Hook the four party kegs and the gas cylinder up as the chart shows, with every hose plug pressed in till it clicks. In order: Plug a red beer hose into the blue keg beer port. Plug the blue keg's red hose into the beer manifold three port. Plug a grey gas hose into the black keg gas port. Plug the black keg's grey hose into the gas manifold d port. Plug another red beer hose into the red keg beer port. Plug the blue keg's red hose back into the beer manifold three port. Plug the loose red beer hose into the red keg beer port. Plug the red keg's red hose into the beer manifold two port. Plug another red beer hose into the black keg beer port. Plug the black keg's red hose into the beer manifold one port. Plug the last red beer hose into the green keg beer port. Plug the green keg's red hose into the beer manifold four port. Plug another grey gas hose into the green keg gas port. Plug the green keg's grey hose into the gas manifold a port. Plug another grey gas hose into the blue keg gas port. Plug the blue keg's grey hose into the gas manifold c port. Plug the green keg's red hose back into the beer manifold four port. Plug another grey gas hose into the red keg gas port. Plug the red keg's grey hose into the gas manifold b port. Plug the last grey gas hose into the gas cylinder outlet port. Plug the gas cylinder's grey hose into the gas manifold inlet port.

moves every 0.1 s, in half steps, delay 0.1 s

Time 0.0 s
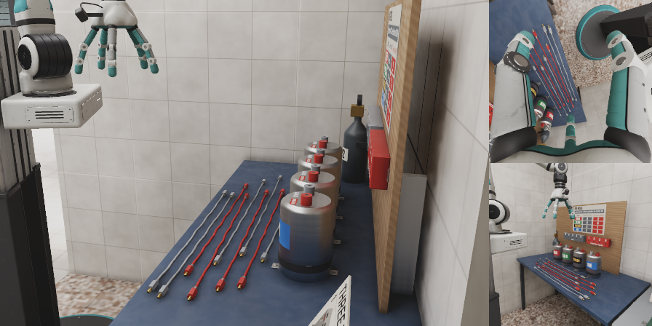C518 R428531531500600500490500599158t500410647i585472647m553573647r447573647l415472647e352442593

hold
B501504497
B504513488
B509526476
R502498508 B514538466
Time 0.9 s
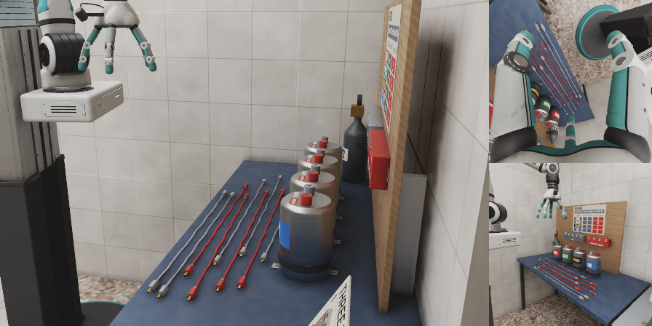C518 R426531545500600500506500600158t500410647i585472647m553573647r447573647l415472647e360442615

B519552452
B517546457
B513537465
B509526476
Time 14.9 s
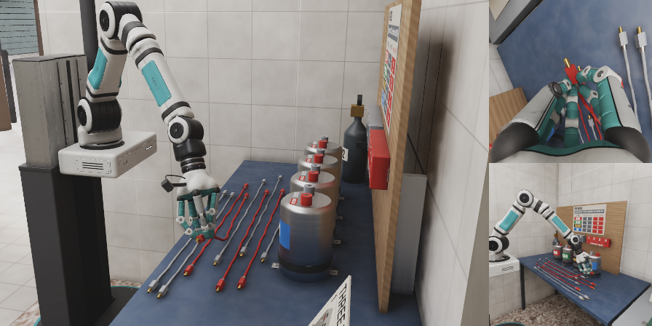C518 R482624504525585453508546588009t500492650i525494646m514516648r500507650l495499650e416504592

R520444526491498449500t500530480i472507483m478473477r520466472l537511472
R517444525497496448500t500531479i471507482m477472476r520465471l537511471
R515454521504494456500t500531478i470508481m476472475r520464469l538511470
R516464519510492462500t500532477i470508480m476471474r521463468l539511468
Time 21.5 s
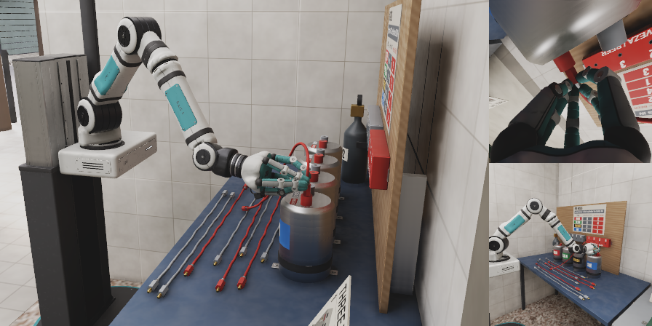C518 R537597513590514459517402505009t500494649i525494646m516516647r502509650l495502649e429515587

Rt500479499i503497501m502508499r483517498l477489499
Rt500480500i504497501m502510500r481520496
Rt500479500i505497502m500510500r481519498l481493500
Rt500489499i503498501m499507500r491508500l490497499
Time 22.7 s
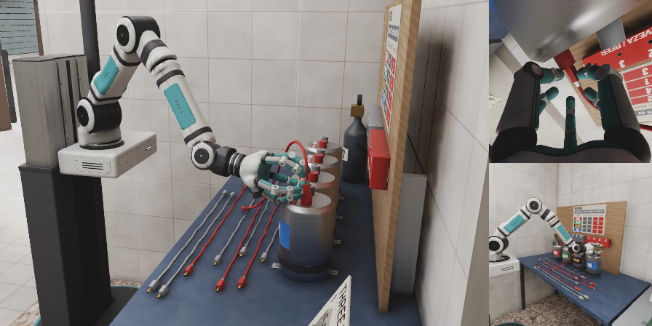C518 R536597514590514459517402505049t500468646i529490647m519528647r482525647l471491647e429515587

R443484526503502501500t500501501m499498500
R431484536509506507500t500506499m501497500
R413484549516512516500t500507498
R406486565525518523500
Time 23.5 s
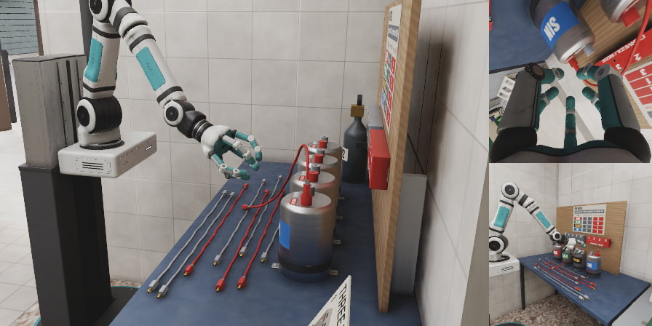C518 R505595540574548454539413472045t500469647i529490647m517525646r482525647l471491647e404494613

R491514623545510534500
R501516625546508535500
R508518620546506535500
R510520617546506538500
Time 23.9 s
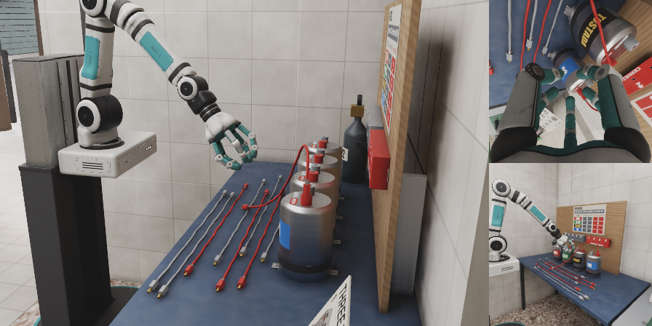C518 R503599567555578469554439443045t500469647i529490647m517525646r482525647l471491647e395491624

R512524607544506539500
R513530597544506539500
R513538585543506542500
R515546573541506543500
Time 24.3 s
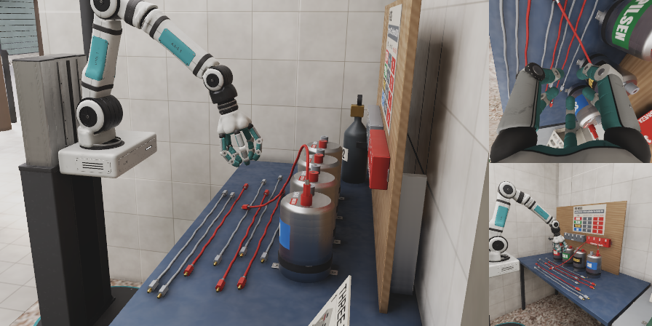C518 R504606590528596495563478426045t500469647i529490647m517525646r482525647l471491647e403492623

R517556560539506542500
R518564547539508542500
R517572534537510543500
R517576525533510541500
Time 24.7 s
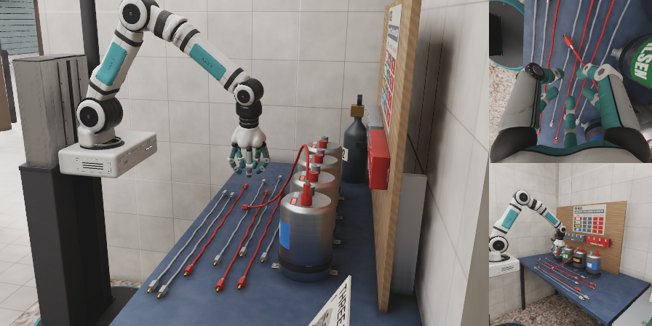C518 R507619603496597522559520422045t500469647i529490647m517525646r482525647l471491647e424501617

R514574520529508534500
R512564516522506526500
R506542510514504515500
R501520506507502508500
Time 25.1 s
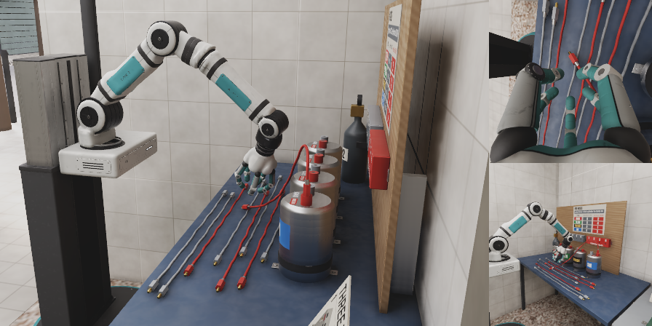C518 R510634608475588541546548425045t500469647i529490647m517525646r482525647l471491647e445518609

R499506503
hold
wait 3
R499498498
R498498497
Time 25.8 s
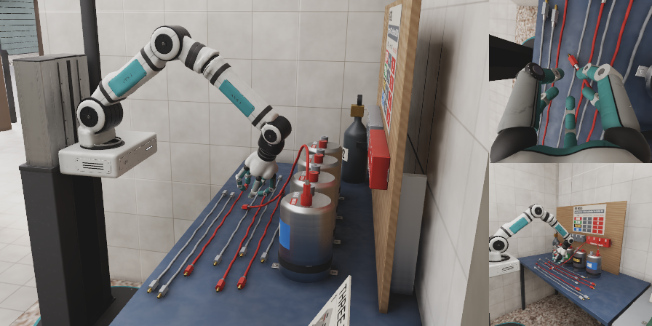C518 R510635609474586543545550426045t500469647i529490647m517525646r482525647l471491647e448521608

hold
hold
R511520503493498495500
R524542505488496491500
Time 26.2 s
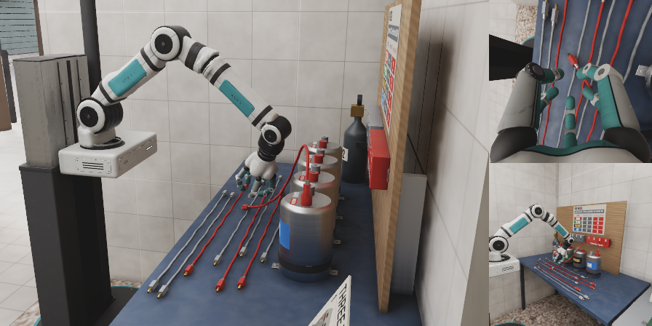C518 R511636608474587542545549426045t500469647i529490647m517525646r482525647l471491647e448521608

R519556505484496489500
R508560502484496489500
R501552502489498493500
R499542498t500502500i498501500m500499500r501499500l502500500
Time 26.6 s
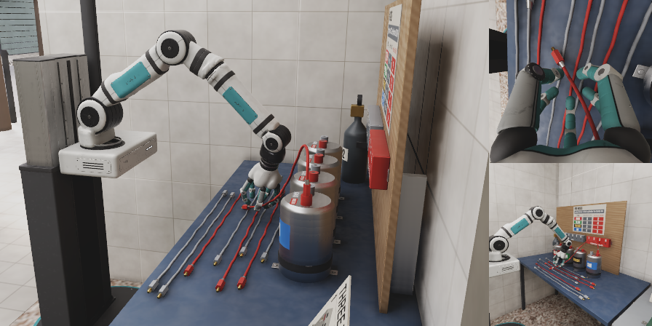C518 R514649609479593531551538422045t500469647i529490647m517525646r482525647l471491647e452524610

R499528498t500505500i494502500m497496500r503496500l505501500
R497516499499500498500t500509500i491503500m495493500r505493500l508502500
R497506499t500511500i489504500m494491500r507491500l510503500
Rt500505500i494502500m494491500r506491500
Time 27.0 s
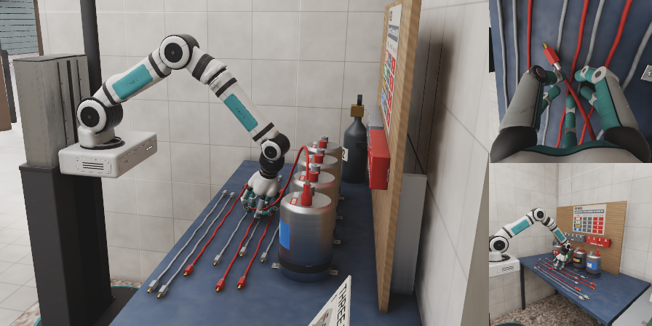C518 R514655609480593530551536422034t500476647i523492647m515520647r485521647l476492647e454527610

Rt500505500i494502500m497496500r503495500
Rt500502499i497501499m499498499r501498499l502501499
Rt500505498i494502497m498497497r503497497l505502497
Rt500501500i498501499m500499500r501499500l501500500
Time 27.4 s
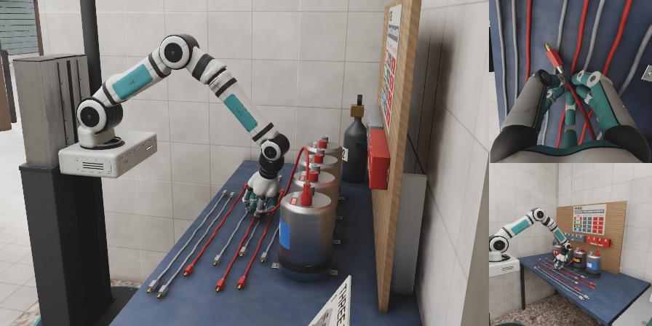C518 R514655609480593530551536422020t500482647i516495647m511514646r489514647l482494646e454527610

Rt500503499i495502498m497496499r503496499l504501499
Rm497497499r503497499
Rr503496498
R498496501t500503499l502501499
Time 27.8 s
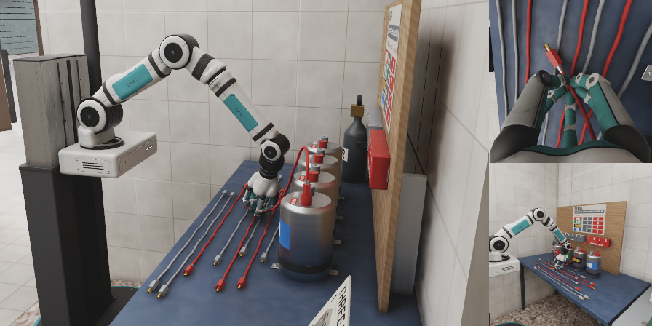C518 R514655609480593530551536422016t500483646i511496645m510512646r490512646l486495645e454527610

R497480502503504501500
R494458506506506503500
R490432511512510505500i499500500m497498499
R485414518516514507500t500498501i505498502m500502501r500502501l497499502
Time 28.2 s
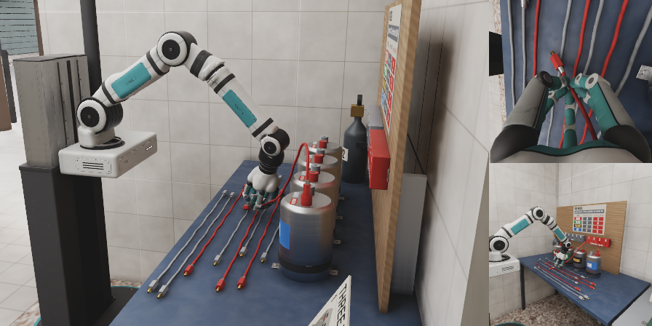C518 R514648610480592534548539421014t500486645i511497645m510511645r490511646l487496645e452525610

R476416535517516509500m500503501r500503501
R469428553518516510500m499503502
R461454572519516509500m499503501
R457480581518516508500r501500500
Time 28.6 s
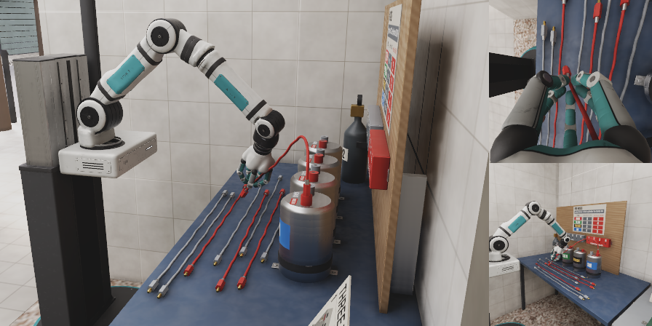C518 R508631620480586548535552422018t500484646i515495646m510514647r490514647l485495646e445516612

R458494575516514507500
R463498568513510506500m499500500
R471498557r502499499
R478498550503502501500m499499499r502498499
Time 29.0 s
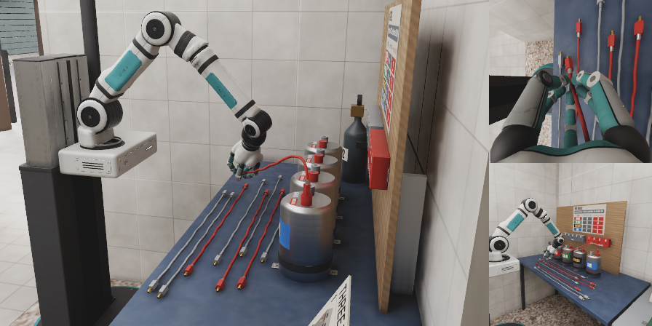C518 R500630637480579558525561425019t500484646i516495646m510515647r490515647l484495646e440511616

R482498548
R481500546
R486500536m499498499r501498499
R492498518
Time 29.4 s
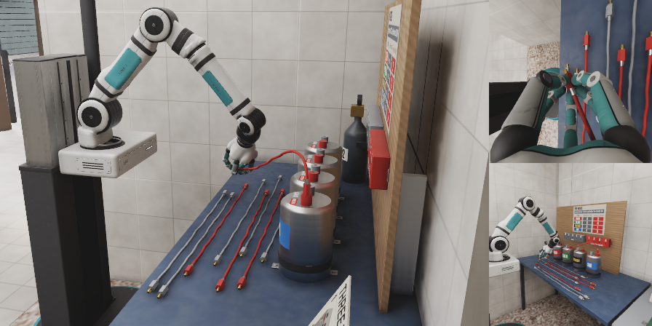C518 R496630647481579558525561425018t500483646i516495646m510514647r491514647l484495646e438508621

R497498506
Rr500499500
R497498499
Rm499498500
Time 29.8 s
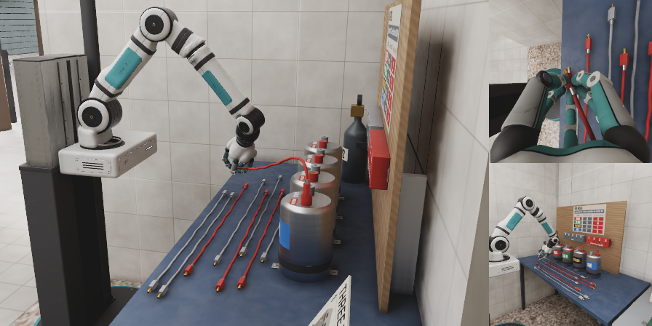C518 R496630649481579558525561425017t500483647i516495646m510514647r491514647l484495646e437508622

hold
hold
hold
Rt500501500
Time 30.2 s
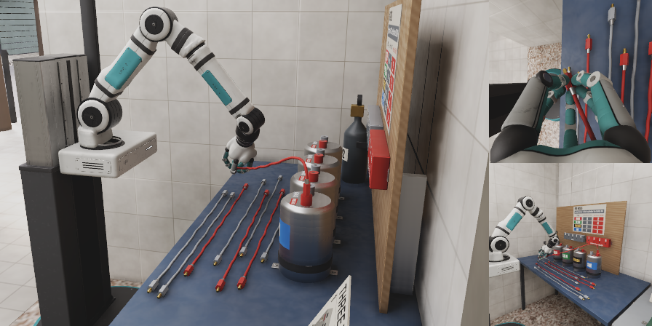C518 R496630649481579558525561425017t500483647i516495646m509514647r491513647l484495646e437508622

Rr500499499
Rm500498498
Ri499501500m499498499r500499500l501500500
Ri496502500l504501500
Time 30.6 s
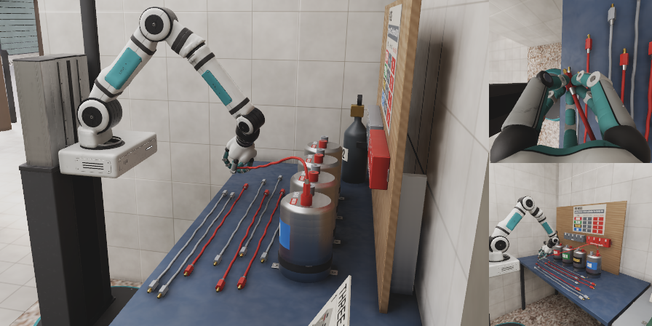C518 R496630649481579558525561425017t500484647i516495646m509513647r490513646l484495646e437508622

Rm500499500r500500501
Ri495502500m500499500l505502500
Rt500503499i496501498m497496498r503496498l504501498
Rt500508496i489503493m493490493r507490493l510503493
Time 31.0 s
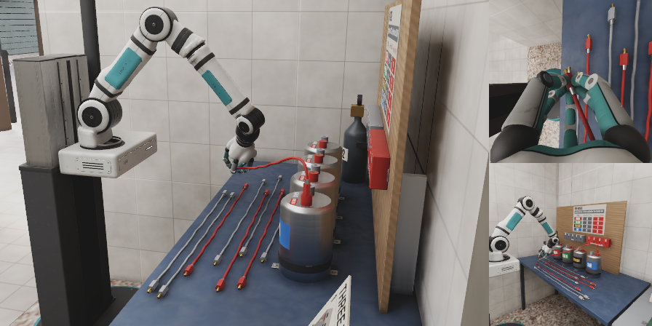C518 R496630649481579558525561425017t500484647i514496648m510514647r490514648l486496648e437508622

Rt500512493i483505488m489485489r511485489l516505488
Rt500509494i485505490m491487490r510487490l515505490
Rt500507496i489504492m493490493r508490493l512504493
Rt500506497i489504493
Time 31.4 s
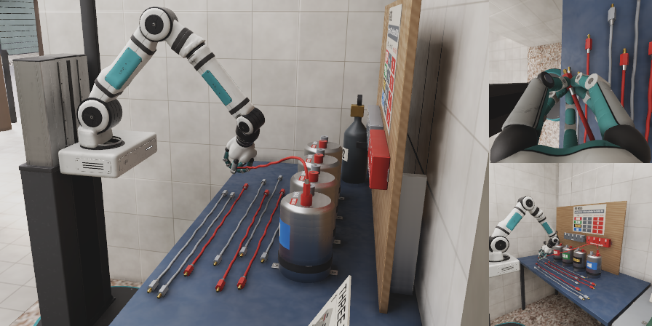C518 R496630649481579558525561425012t500487645i512496646m508512646r491512646l488496646e437508622

hold
Rl511504493
hold
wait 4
R499492491500504500500
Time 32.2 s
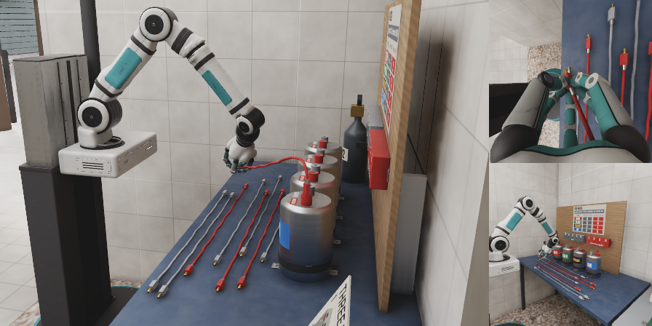C518 R496630649481579558525561425013t500487645i513496646m509512646r491512646l488496646e437508622

R502482480499512498500
R507462457497526495500
R511442436495538491500
R514428420494548490500t500508496i488505493m492490493r508489493l512504493
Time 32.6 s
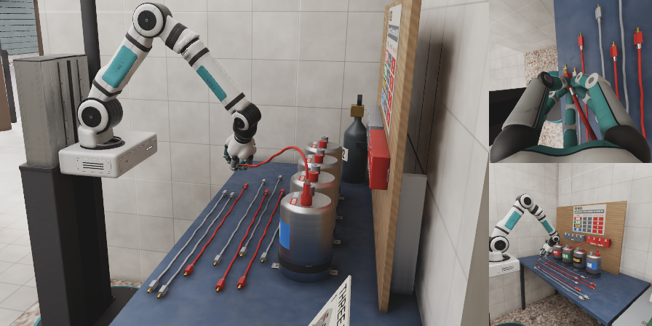C518 R498624642491580559515560421013t500486645i513496646m509512646r491512646l488496646e433505620

R517422414493556488500
R517422411493558488500t500509495i486506492m491488492r509488492l513505492
R517422414496556489500t500510494i485506490m490487490r510486490l515505490
R518422413497556488500t500511494i484506490m489486490l516506490
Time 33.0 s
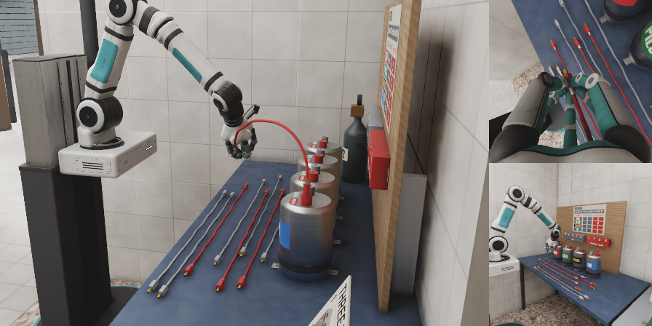C518 R503608623522582553486556418012t500487645i512496646m509512646r491512646l488496646e415496619

R519420410499556487500
R523422408501556486500
R528424405501554486500
R534430404504554486500
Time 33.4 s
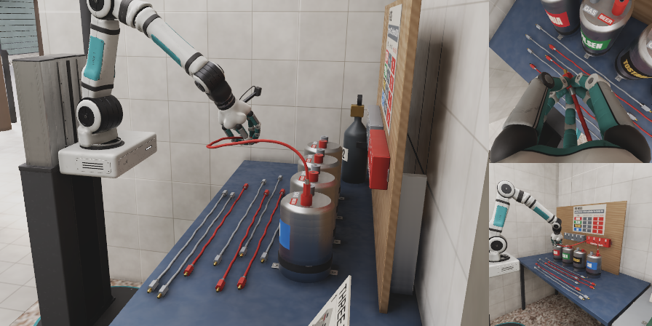C518 R509591603550578537459559431012t500487645i512496646m508512646r491512646l488496646e401492621

R542438401505552485500
R550446399508550486500
R557454399511548487500
R564466400512544488500
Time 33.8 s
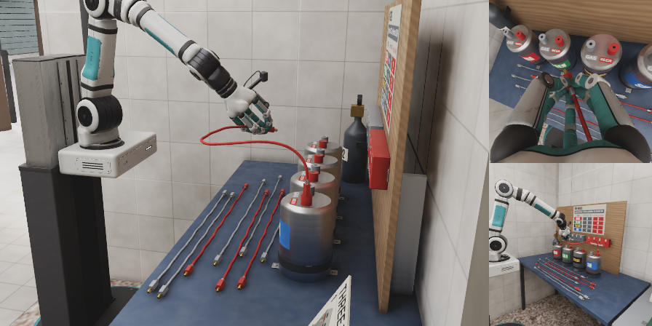C518 R520577580568571518442567454012t500487645i512496646m508512646r491512646l488496646e398491620

R570476401514542487500
R577488402515542486500
R582496406516540488500
R584504409518538487500
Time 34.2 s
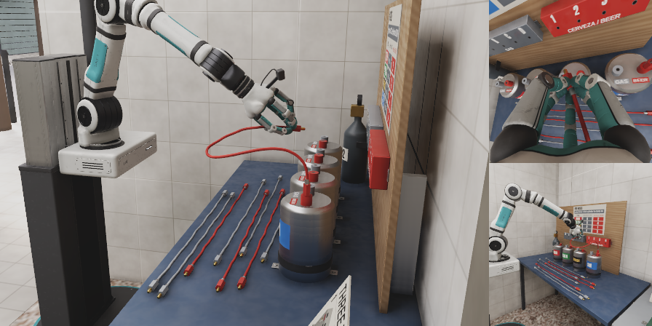C518 R536573558577563502438576482012t500487645i512496646m508512646r491512646l488496646e408495612

R586512413517536485500
R589524418517534485500
R588536428516530488500r511486489
R576550451513520490500
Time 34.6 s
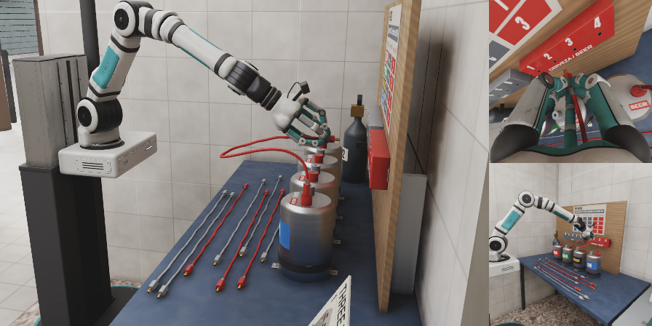C518 R556576538582557490444582509012t500487645i512496646m508512646r491512646l488496646e424504601

R559556475509512495500
R538542489503506498500
R520524498502502499500
R505510501t500509495i487505492m491488492r510488491l513505492
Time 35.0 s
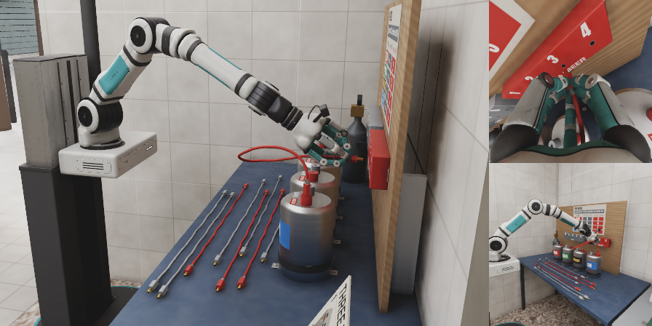C518 R567586532582555486448583519012t500487645i512496646m508512646r491512646l488496646e436515595

R501504502t500507496i490505494m493490494r508490493l510504494
hold
Rm492490493
hold
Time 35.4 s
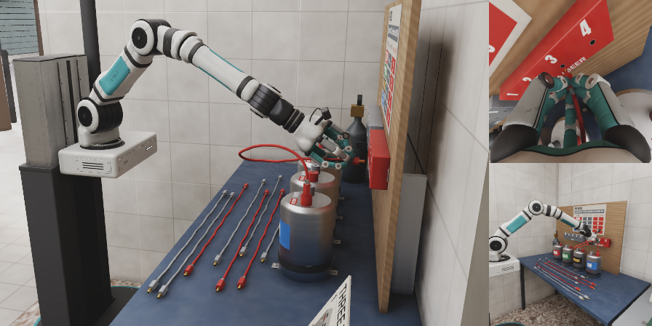C518 R568587532582555486448583519012t500487645i513496646m508512646r491512646l487496646e437516594

hold
R497498502
hold
hold
hold
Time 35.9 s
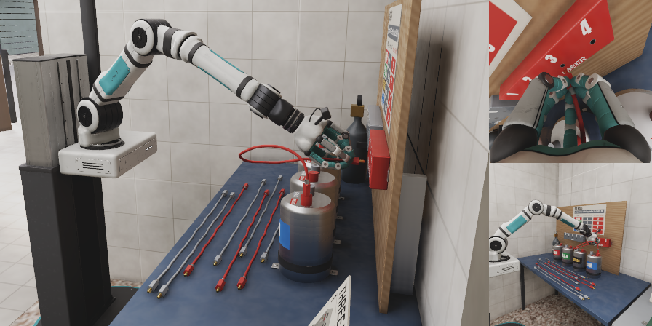C518 R568587532582555486448583519012t500487645i513496646m508512646r491512646l487496646e437516594

hold
hold
hold
hold
R498496501
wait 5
R502498499501494502500i490504494m493489493r509490493l510505494
R508498498502490503500
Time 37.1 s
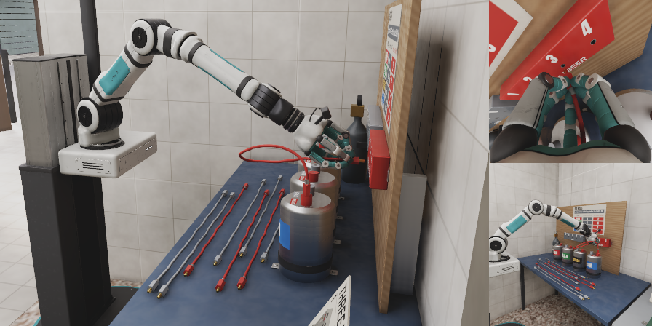C518 R568587533582555486448583519012t500487645i513496646m508512646r491512646l487496646e437516594

R510500497502494503500
R508500498
R508496498
R511496498
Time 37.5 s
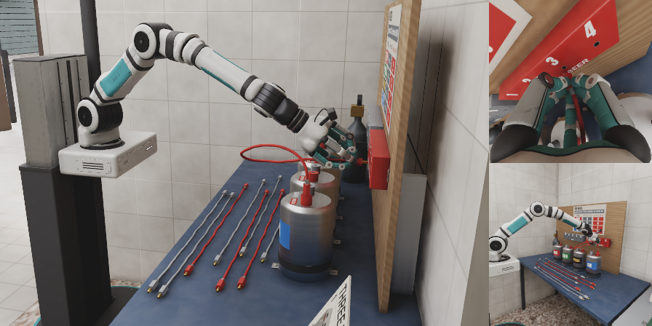C518 R570588532582557490445582517012t500487645i513496646m508512646r491512646l487496646e439519592

R512498497
R514498496
R519496496t500508495i488504493m491487491r510488491l512504493
R523498496t500509495i487505492m490486490r511486489l514505492
